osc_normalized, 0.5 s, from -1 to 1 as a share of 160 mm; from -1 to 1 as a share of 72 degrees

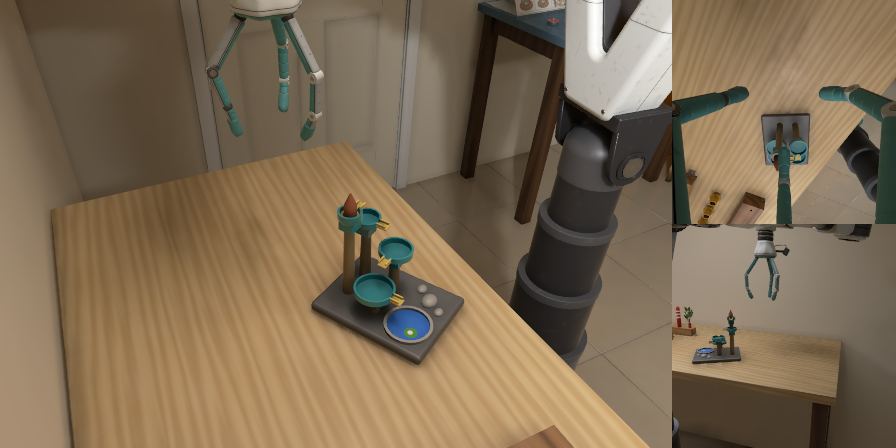R 473 -100 246, 0 0 -100, -100 -9 0, 90, tips 0 -51 200, 44 26 200, -44 26 200. Base. Camera 598 574 588, -24 -76 -61, -95 30 0

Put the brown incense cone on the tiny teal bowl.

done
